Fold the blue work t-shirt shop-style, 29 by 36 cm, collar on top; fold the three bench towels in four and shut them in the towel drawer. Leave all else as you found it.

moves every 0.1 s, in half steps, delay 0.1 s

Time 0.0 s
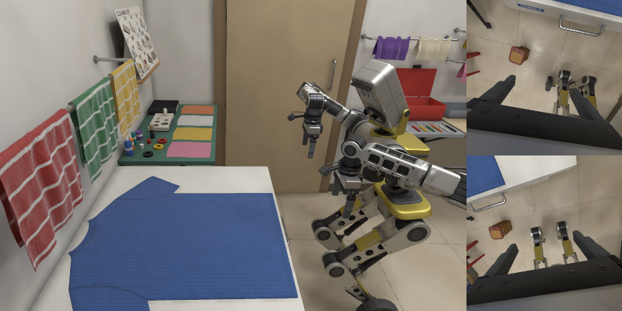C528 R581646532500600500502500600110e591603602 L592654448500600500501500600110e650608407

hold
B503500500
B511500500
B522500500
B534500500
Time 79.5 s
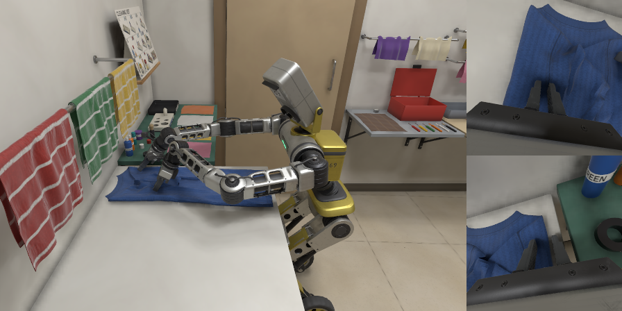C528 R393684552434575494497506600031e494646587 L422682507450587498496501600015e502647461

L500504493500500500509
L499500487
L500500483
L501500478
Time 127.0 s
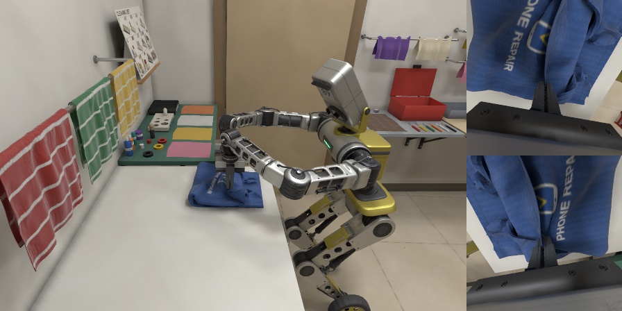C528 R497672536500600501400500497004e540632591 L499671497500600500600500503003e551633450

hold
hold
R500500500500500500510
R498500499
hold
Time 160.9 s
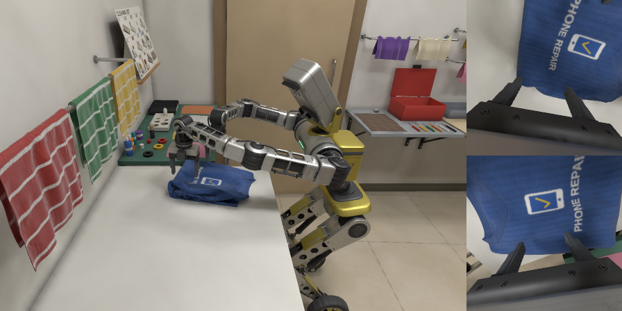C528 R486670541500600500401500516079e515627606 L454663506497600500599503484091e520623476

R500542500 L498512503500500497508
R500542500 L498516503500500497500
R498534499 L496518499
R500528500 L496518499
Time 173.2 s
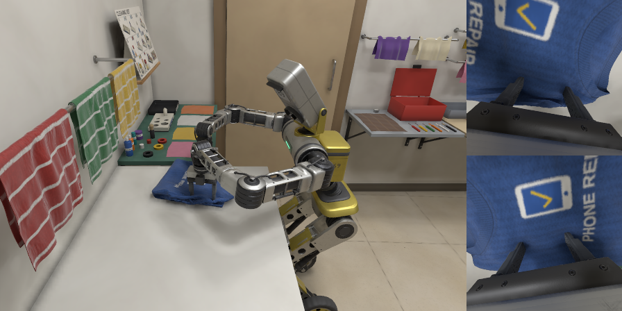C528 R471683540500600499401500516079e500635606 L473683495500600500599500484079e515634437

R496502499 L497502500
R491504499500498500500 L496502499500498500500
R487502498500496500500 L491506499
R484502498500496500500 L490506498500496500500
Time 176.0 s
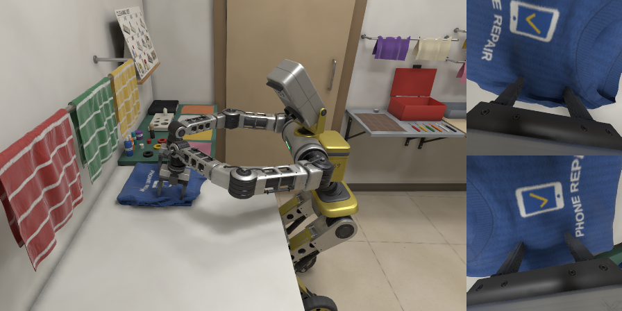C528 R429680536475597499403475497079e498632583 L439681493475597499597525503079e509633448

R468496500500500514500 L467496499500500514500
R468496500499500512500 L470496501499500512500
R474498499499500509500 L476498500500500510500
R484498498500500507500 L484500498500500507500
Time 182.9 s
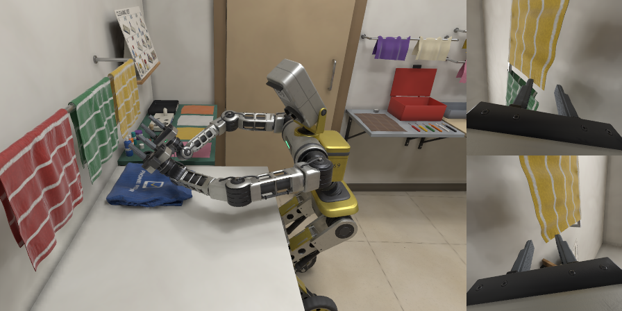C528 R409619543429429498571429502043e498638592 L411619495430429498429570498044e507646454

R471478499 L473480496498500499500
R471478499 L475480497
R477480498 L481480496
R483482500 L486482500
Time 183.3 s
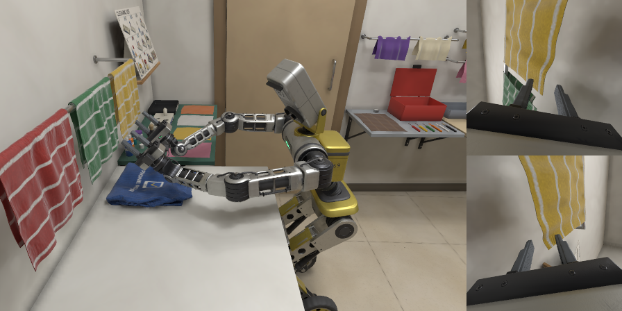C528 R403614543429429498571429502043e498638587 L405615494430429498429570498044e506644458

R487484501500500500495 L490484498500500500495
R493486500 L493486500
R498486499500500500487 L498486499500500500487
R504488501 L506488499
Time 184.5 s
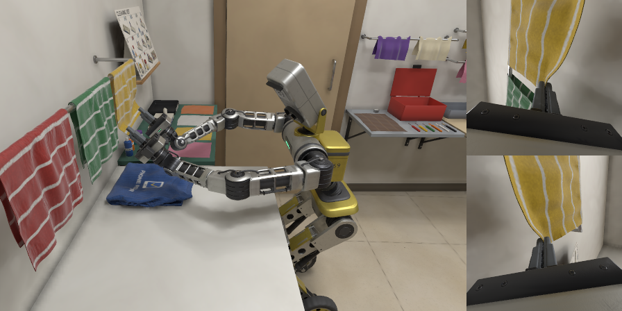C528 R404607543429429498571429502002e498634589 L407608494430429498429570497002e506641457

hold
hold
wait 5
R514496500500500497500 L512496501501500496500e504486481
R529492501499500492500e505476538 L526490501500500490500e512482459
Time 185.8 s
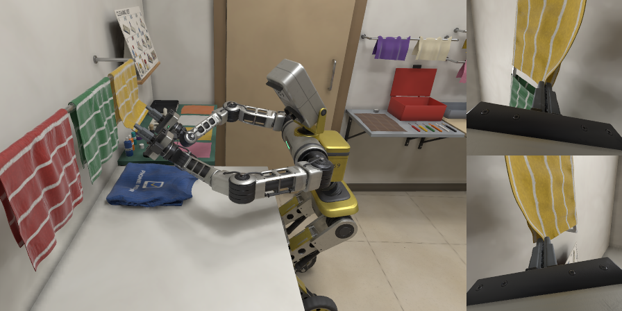C528 R413604543423437498563423502002e500627600 L415605494423436498436577498002e510636446

R559474503501500481500e519466543 L558470501501500481500
R559472503499500480500e521464537 L556470500502500480500
R557470503501500478500 L555468502501500478500
R557466503502500477500 L557466503501500478500
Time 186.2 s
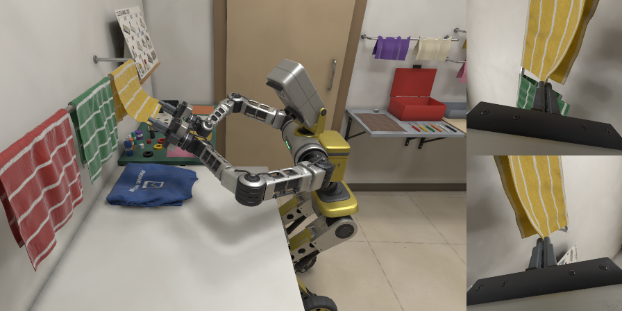C528 R427599544414449497551414502002e504620610 L428599494414449497449586499002e516630436

R554464504500502476500 L555464502500500476500
R555462502500502476500 L555462502500500476500
R555462502500500476500e525456513 L555462502502500477500e524450490
R555464502500500476500e526454511 L554464504503500475500
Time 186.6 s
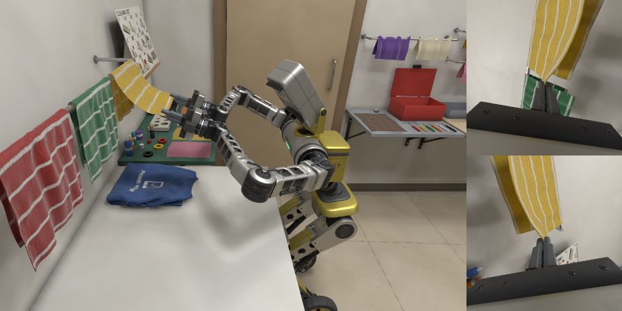C528 R439591544407465498535406501002e509611615 L440591495407465498465594499002e521622431

R555464502500500476500e527458507 L555464505501500474500
R554464504500500476500e527460504 L555466502501500474500
R557464503501500474500 L555464502501500474500
R557464503502500472500 L557464503500500473500
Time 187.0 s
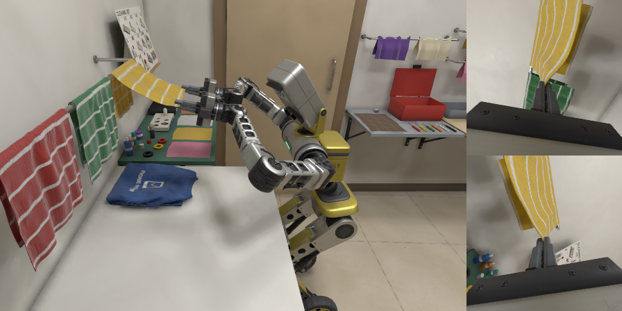C528 R451583545402482497518402501002e515602617 L452583495402482497482598500002e526611430

R557466503501500471500 L557466503501500471500
R557466503500500473500 L557466503501500471500
R558468501500500473500 L558468504501500471500
R557472503501500471500 L558470504502500472500
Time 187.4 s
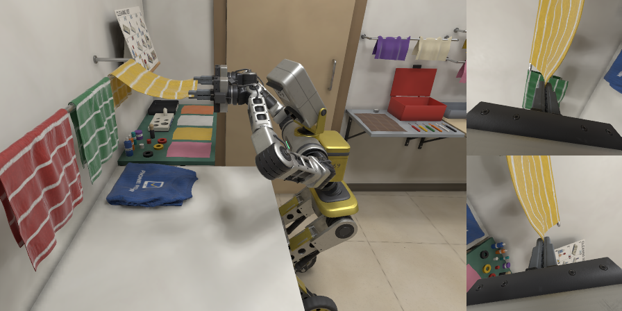C528 R463575545400502497498400500002e520594616 L465575496400503497503600500002e531602432

R557474503501500471500 L555474505502500472500
R557476503501500471500 L555476505501500471500
R557478503501500471500e528466481 L557478503501500471500
R555482502501502474500e538462485 L555482502500498473500e532458520
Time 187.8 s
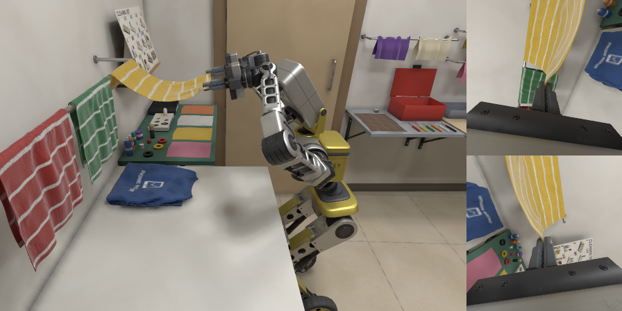C528 R476570546403524497476403500002e525587613 L477569497403524498524597501002e534593436

R545486502501502478500e537466489 L545486502501498478500e537458514
R532490503502500484500e525478493 L533490501502500484500e533468509
R515496503500500490500 L516496502e519484504
L503500500500500497500
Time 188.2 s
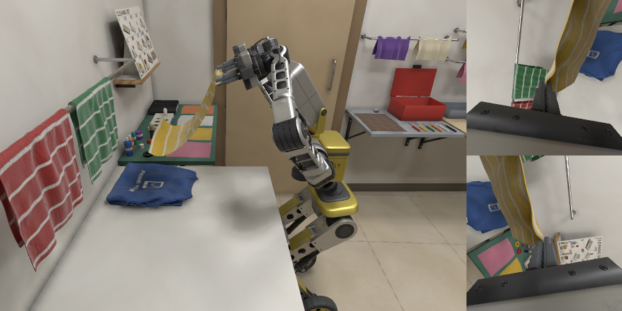C528 R486566546408539497461408499002e532581610 L487566497408540497540592501002e541585440

R500498500500500500500 L497500500
hold
L500500500
hold
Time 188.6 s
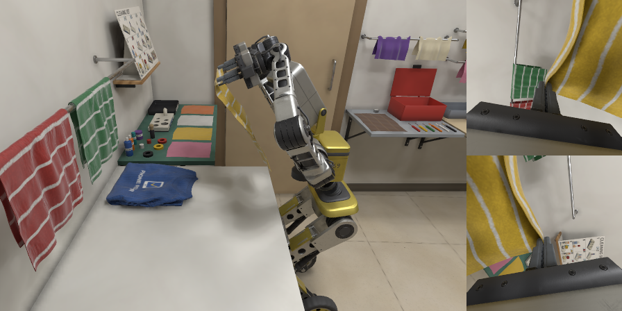C528 R487566547409541497459409499002e532580610 L488566497409541497541591501002e542585440

hold
hold
hold
hold
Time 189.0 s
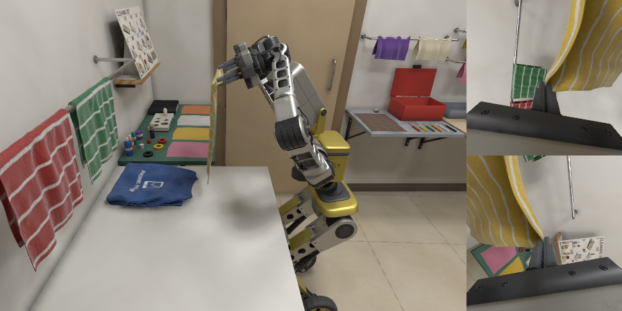C528 R487566546409540497460409499002e532580610 L488566497409541497541591501002e542585440

hold
hold
hold
hold
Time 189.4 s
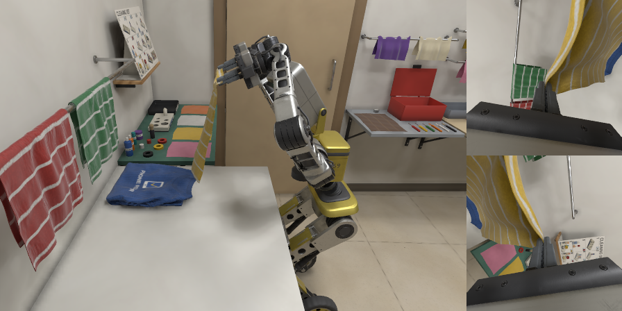C528 R486566546409540497460409499002e532580610 L488566497409541497541591501002e542585440

hold
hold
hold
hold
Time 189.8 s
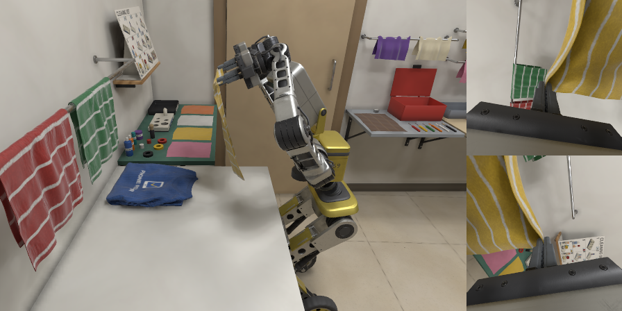C528 R486566546409540497460409499002e532580610 L488566497409541497541591501002e542585440

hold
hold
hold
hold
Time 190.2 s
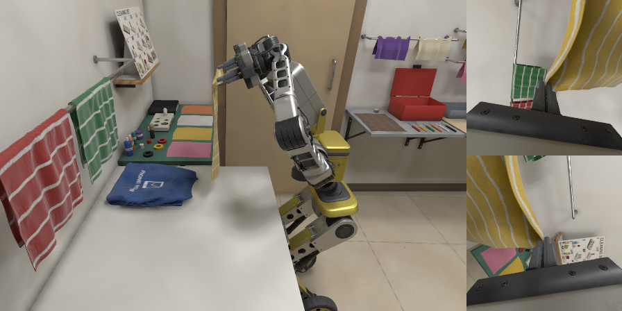C528 R486566546409540497460409499002e532580610 L488566497409541497541591501002e542585440

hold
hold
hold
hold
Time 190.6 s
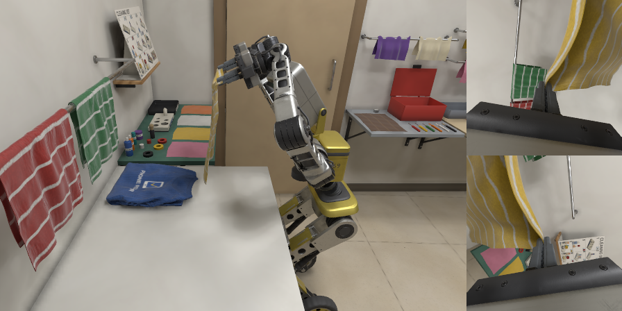C528 R486566546409540497460409499002e532580610 L488566497409541497541591501002e542585440

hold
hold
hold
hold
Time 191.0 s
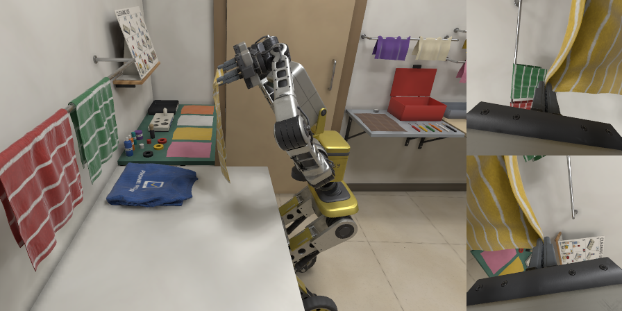C528 R486566546409540497460409499002e532580610 L488566497409541497541591501002e542585440

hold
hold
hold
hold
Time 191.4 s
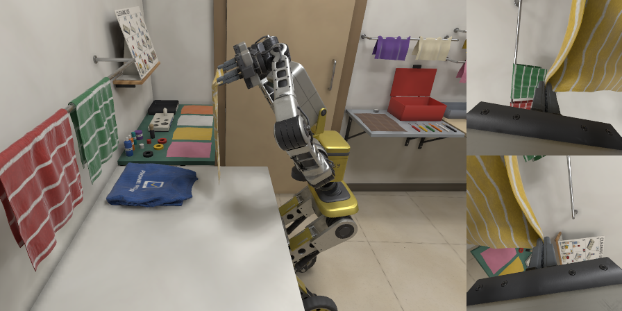C528 R486566546409540497460409499002e532580610 L488566497409541497541591501002e542585440

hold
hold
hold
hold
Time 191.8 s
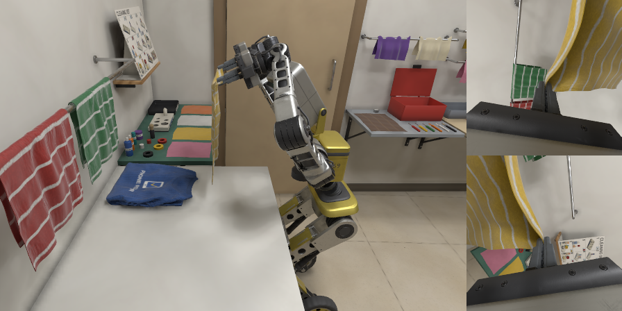C528 R486566546409540497460409499002e532580610 L488566497409541497541591501002e542585440

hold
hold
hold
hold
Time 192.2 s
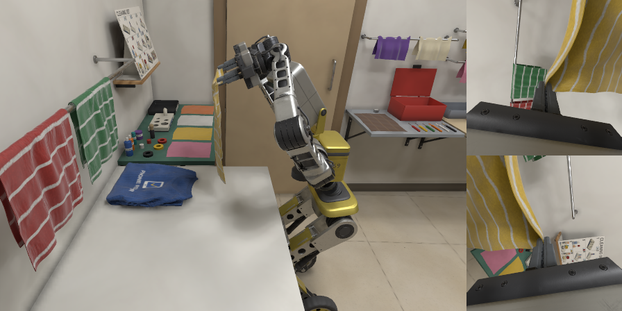C528 R486566546409540497460409499002e532580610 L488566497409541497541591501002e542585440

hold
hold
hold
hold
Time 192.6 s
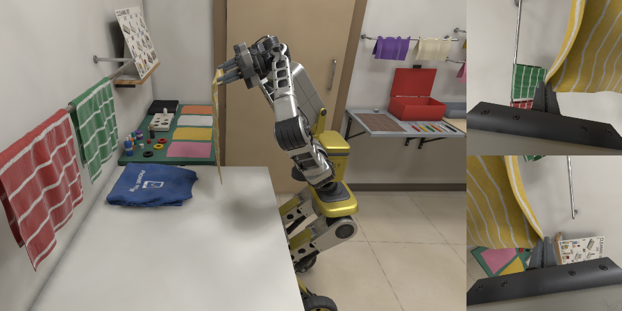C528 R486566546409540497460409499002e532580610 L488566497409541497541591501002e542585440

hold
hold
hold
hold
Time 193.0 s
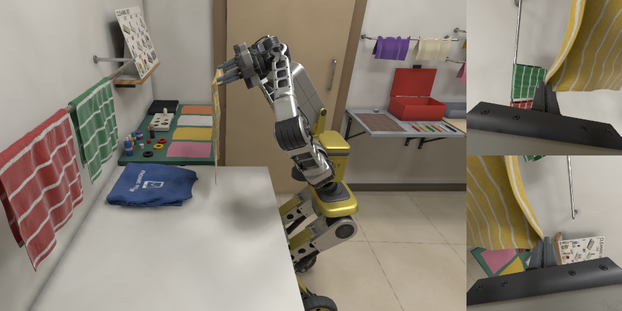C528 R486566546409540497460409499002e532580610 L488566497409541497541591501002e542585440

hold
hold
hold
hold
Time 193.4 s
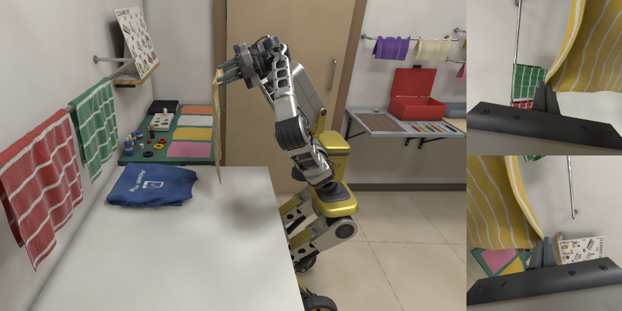C528 R486566546409540497460409499002e532580610 L488566497409541497541591501002e542585440

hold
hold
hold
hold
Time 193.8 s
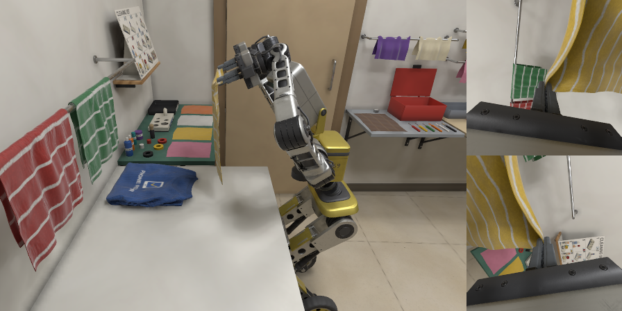C528 R486566546409540497460409499002e532580610 L488566497409541497541591501002e542585440

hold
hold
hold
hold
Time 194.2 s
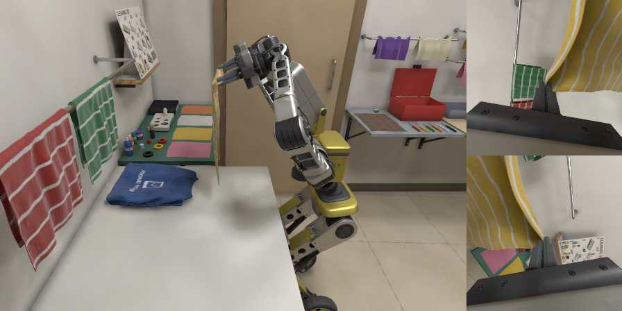C528 R486566546409540497460409499002e532580610 L488566497409541497541591501002e542585440

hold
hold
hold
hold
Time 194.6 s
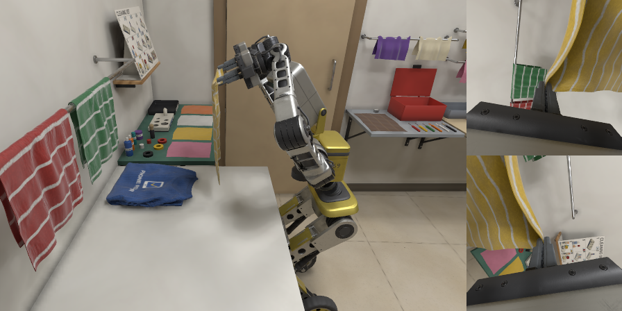C528 R486566546409540497460409499002e532580610 L488566497409541497541591501002e542585440

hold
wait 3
R498500499 L497500500
R496500499 L496500499 B498500500
R491502499 L491500499 B496500500
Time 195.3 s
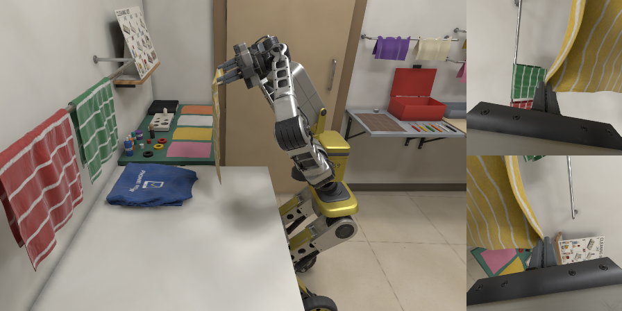C528 R486566546409540497460409499002e532580610 L488566497409541497541591501002e542585440

R488500499 L488500499 B494500500
R486500500 L486500500 B492500500
R481500499 L483500500 B491500500
R480500498 L481500499 B489500500
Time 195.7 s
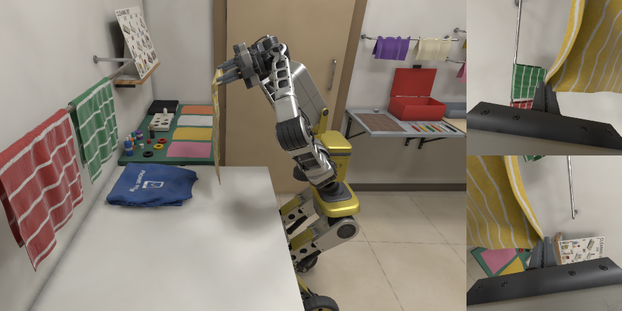C528 R486566546409541497459409499002e534581610 L487566497409541497541591501002e543585440

R477500498 L475500497 B488500500
R474500499 L474500499 B487500500
R471500499 L471500499 B486500500
R470500498 L470500498 B485500500
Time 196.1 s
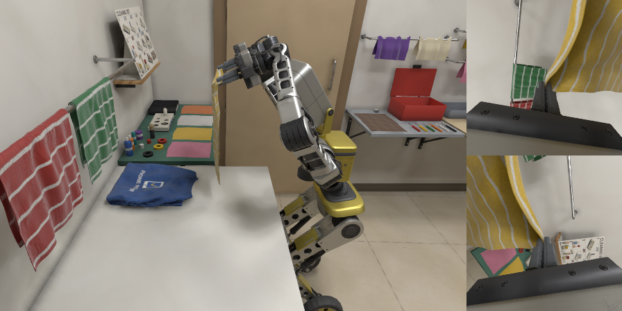C528 R486566546409540497460409499002e537582609 L488566497409541497541591501002e546586441

R470500498 L470498498 B484500500
R468500500 L470500498 B484500501
R470500498 L468502500 B484500501
R470500498 L468500497 B484500500
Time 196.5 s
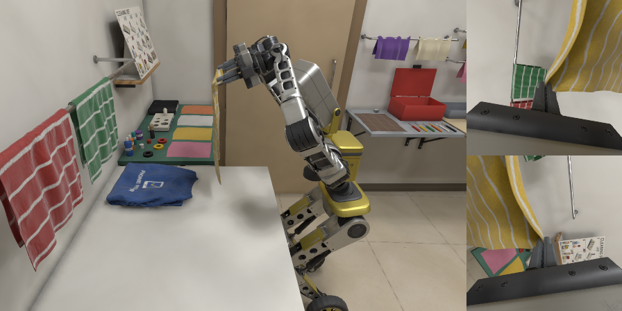C528 R486566546409541497459409499002e542583608 L488566497409541497541591501002e551587443

R470500498 L470498498 B484500500
R470500498 L471498499 B485500500
R472500498e497500493 L471500499 B486500500
R474500499 L474502499 B487500500
